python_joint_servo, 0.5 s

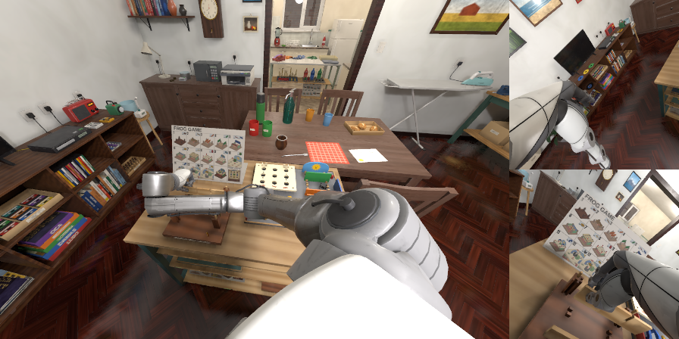R joints 44 19 -49 84 -3 -108 96, 707 -175 136, 11 -15 -98, 61 -77 19, 1, tips 17 40 134, 26 56 135, 6 58 135, -11 39 68. L joints 119 129 -87 133 -86 84 -137, 353 420 492, -1 0 -100, -97 -26 1, 104, tips 9 10 133, 25 -112 135, 6 -113 135, -11 -113 131. Torso joints 794. Base. Head -42 42. Camera 116 -53 719, 55 -50 -67, -67 -74 0
right.servo_j([0.760, 0.325, -0.848, 1.461, -0.051, -1.877, 1.669])
right.gripper.move(0.001)
right.move_thumb(0.017, 0.040, 0.134)
right.move_index(0.026, 0.056, 0.135)
right.move_middle(0.006, 0.058, 0.135)
right.move_ring(-0.011, 0.039, 0.068)
left.servo_j([2.083, 2.245, -1.519, 2.317, -1.494, 1.475, -2.392])
left.gripper.move(0.104)
left.move_thumb(0.009, 0.010, 0.133)
left.move_index(0.025, -0.112, 0.135)
left.move_middle(0.006, -0.113, 0.135)
left.move_ring(-0.011, -0.113, 0.131)
torso.move(0.794)
base.move(0.000, 0.000, 0.000)
head.move(-0.733, 0.734)

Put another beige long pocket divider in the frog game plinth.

right.servo_j([0.755, 0.270, -0.881, 1.323, -0.092, -1.814, 1.742])
right.gripper.move(0.000)
right.move_thumb(0.019, 0.059, 0.126)
right.move_index(0.023, 0.046, 0.131)
right.move_middle(0.006, 0.050, 0.131)
